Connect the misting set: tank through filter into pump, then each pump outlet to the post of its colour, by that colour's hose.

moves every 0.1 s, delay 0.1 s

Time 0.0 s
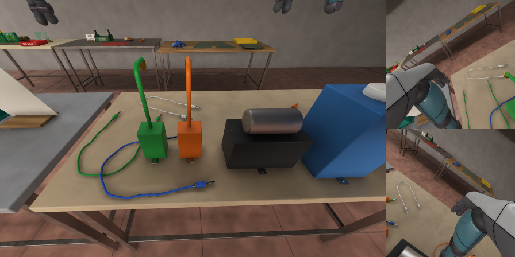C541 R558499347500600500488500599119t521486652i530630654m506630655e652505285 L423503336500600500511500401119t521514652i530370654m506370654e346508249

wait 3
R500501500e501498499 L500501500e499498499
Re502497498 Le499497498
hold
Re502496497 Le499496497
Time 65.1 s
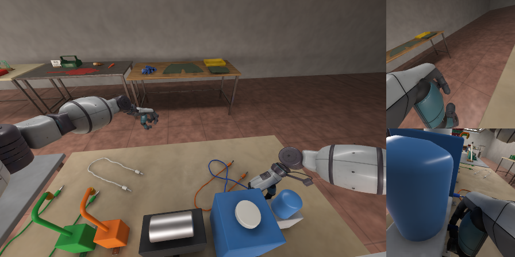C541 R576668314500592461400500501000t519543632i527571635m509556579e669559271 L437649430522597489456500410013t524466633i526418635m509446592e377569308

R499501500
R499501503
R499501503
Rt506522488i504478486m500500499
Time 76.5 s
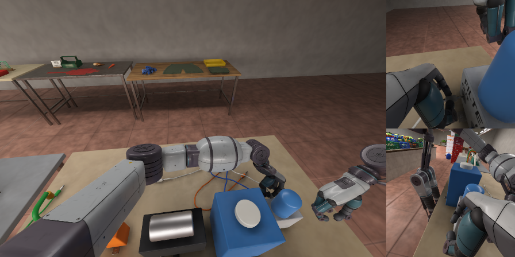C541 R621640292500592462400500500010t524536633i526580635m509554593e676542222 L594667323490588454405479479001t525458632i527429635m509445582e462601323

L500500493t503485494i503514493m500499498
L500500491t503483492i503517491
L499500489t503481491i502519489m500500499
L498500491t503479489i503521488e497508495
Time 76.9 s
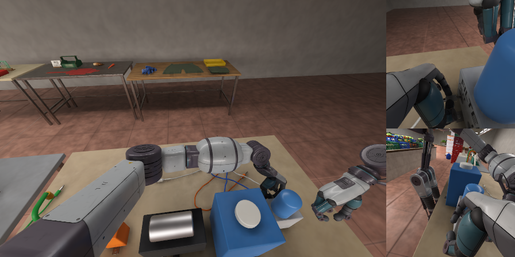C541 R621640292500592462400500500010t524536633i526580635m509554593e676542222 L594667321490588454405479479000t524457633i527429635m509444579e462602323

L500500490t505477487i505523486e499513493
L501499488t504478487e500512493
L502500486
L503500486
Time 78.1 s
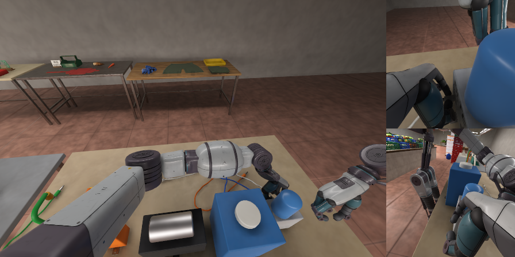C541 R621640292500592461400500500010t524536633i526580635m509554593e676542221 L594667317491588453405479478000t521456632i527428635m509444579e461607319

L500501496
L500501500
L500501503
L500501503
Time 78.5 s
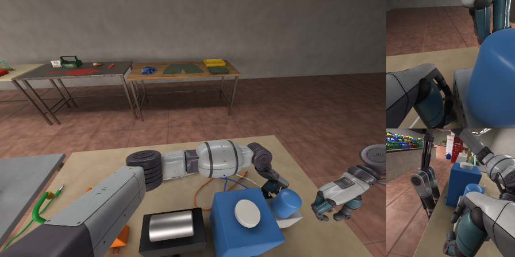C541 R621640292500592462400500500010t524536633i526580635m509554593e676542222 L594667318491588453405479479000t523457632i527428635m509444579e461607320

hold
hold
L500500502t503482491i504518490
Lt501494497i501506497
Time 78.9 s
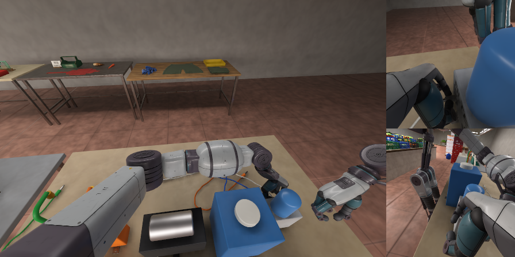C541 R621640292500592462400500500010t524536633i526580635m509554593e676542222 L594667319490588454404479480000t523457633i527429635m509444579e462607320

L500499501t500501500i501500500
L500499501i500499500
L500499501
L500499500t500500499i499499499
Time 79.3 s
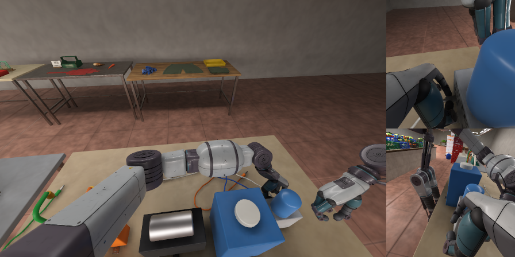C541 R621640292500592462400500500010t524536633i526580635m509554593e676542222 L595667319490588454404479479003t523459633i527427636m509444579e462606320

L500499500t500503499i499498499
Lt500506500i499493499m500501504
Lt501506500i499493500m500501508
Lt501502501i499496501m500502509
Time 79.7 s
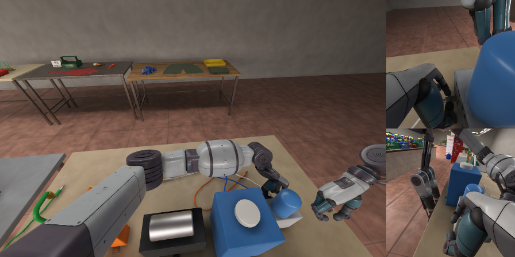C541 R621640292500592462400500500010t524536633i526580635m509554593e676542222 L595667319490588454404479479009t523463632i526423635m509445581e462606321

L500499500t501501501i500498501m500500508
L501491504i500498500m500500506
L501482508500501500500t500501500
L498472512499502500500i500499500m500500502
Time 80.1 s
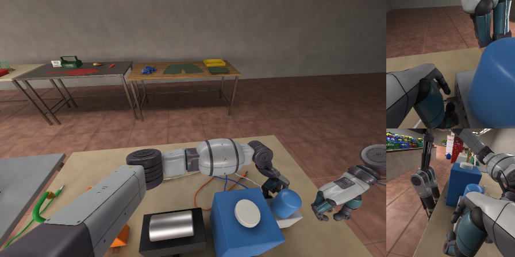C541 R621640292500592462400500500010t524536633i526580635m509554593e676542222 L595664320490588454404479480012t524465633i526419635m509446591e462606321

L492466514499504501500e499480511
L484461518499507502500e495475514
L477458519498509502500m500500501e493474513
L474457519498510503500e491466516
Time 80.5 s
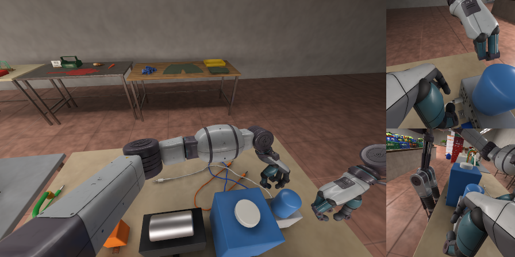C541 R621640292500592462400500500010t524536633i526580635m509554593e676542222 L590649326485588454404477487012t524465633i526418635m509446592e461597325

L472456520498511503500e492456518
L472456519498511503500e493461514
L472456519498511503500e493460513
L471458519498511503500e493458512
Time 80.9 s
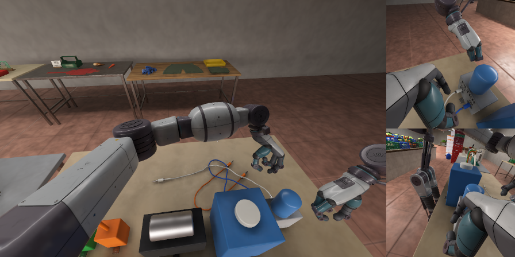C541 R621640292500592462400500500010t524536633i526580635m509554593e676542222 L577630335475586455404473503013t524465633i526418635m509446593e456582332

L469461519498511503500e492465509
L465469518498512500500e487480504
L459481516497513498500e479494501
L451493515497514495500e470504499
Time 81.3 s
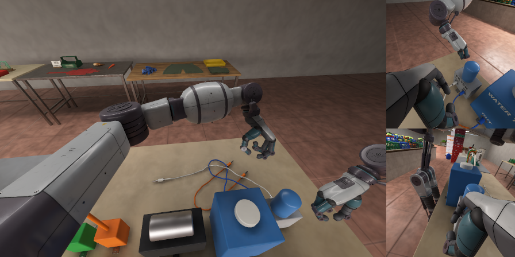C541 R621640292500592462400500500010t524536633i526580635m509554593e676542222 L563615343467585459406473520013t524465633i526418635m509446593e451568336

L447502514496514492500e465512496
L444506514495514491500e464515493
L444507514495515491500e467515492
L445508513495515492500e471514492
